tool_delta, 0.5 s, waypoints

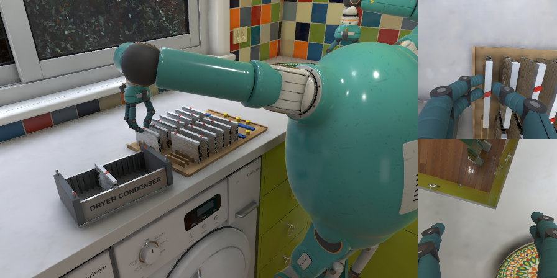R 516 324 1287, -1 100 0, -90 -1 43, 126, tips 0 -75 146, 12 74 147, -12 74 147. L -235 439 990, 0 100 0, 67 0 74, 11, tips 0 15 146, 12 -14 147, -12 -13 147. Base. Camera 525, -1 45 89, 100 3 0

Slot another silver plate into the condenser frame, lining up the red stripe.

R500500500500500500500 L500501503500500500489t500487496i500510496m500510496
